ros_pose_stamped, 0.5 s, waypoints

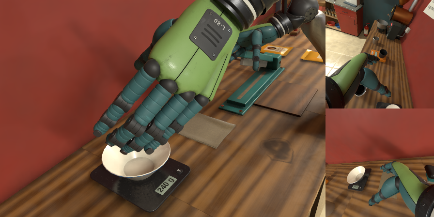R 498 -27 224, 11 80 -58, 98 -18 -6, 96, tips 15 -12 123, 21 106 124, 4 106 125, -13 107 122, -28 104 102. L 472 452 391, 76 6 -64, 24 -95 20, 96, tips 15 12 123, 21 -106 124, 4 -106 125, -13 -107 122, -28 -104 102. Camera 272 683 554, 47 -71 -53, -86 -50 -9
right_pose: {position: {x: 0.4976, y: -0.0271, z: 0.2238}, orientation: {x: -0.692, y: -0.560, z: -0.333, w: 0.311}}
right_gripper: {position: 0.0960}
right_thumb: {thumb_x: 0.0149, thumb_y: -0.0120, thumb_z: 0.1231}
right_index: {index_x: 0.0211, index_y: 0.1056, index_z: 0.1243}
right_middle: {middle_x: 0.0039, middle_y: 0.1063, middle_z: 0.1253}
right_ring: {ring_x: -0.0126, ring_y: 0.1067, ring_z: 0.1216}
right_little: {little_x: -0.0281, little_y: 0.1043, little_z: 0.1022}
left_pose: {position: {x: 0.4719, y: 0.4518, z: 0.3913}, orientation: {x: 0.894, y: 0.152, z: 0.420, w: 0.040}}
left_gripper: {position: 0.0960}
left_thumb: {thumb_x: 0.0150, thumb_y: 0.0120, thumb_z: 0.1231}
left_index: {index_x: 0.0211, index_y: -0.1057, index_z: 0.1242}
left_middle: {middle_x: 0.0040, middle_y: -0.1062, middle_z: 0.1253}
left_ring: {ring_x: -0.0125, ring_y: -0.1069, ring_z: 0.1215}
left_little: {little_x: -0.0281, little_y: -0.1044, little_z: 0.1022}

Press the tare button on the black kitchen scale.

right_gripper: {position: 0.0668}
right_thumb: {thumb_x: 0.0758, thumb_y: 0.0611, thumb_z: 0.1012}
right_index: {index_x: 0.0252, index_y: 0.1349, index_z: 0.1061}
right_middle: {middle_x: 0.0039, middle_y: 0.1381, middle_z: 0.1138}
right_ring: {ring_x: -0.0146, ring_y: 0.1276, ring_z: 0.1115}
right_little: {little_x: -0.0327, little_y: 0.1108, little_z: 0.0972}
